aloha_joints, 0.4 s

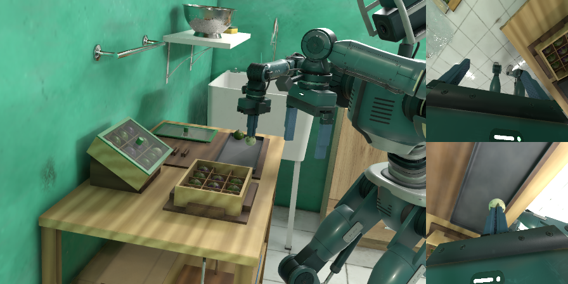R joints 109 99 -111 135 -93 91 -64, 275 -377 866, -1 -1 -100, -98 -19 1, 2. L joints 111 44 -93 92 -74 101 -131, 476 223 1030, 0 0 -100, 0 -100 0, 110. Torso joints 314. Base. Camera 1053 1034 1318, -39 -87 -30, -92 38 9
[1.941, 0.776, -1.620, 1.612, -1.296, 1.769, -2.284, 1.00, 1.898, 1.725, -1.933, 2.356, -1.632, 1.592, -1.121, 0.02, 0.314, 0.000, 0.000, 0.000]

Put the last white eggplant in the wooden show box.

[1.939, 0.777, -1.621, 1.614, -1.298, 1.765, -2.284, 1.00, 1.926, 1.298, -1.984, 2.281, -1.540, 1.461, -0.799, 0.00, 0.316, 0.000, 0.000, 0.000]
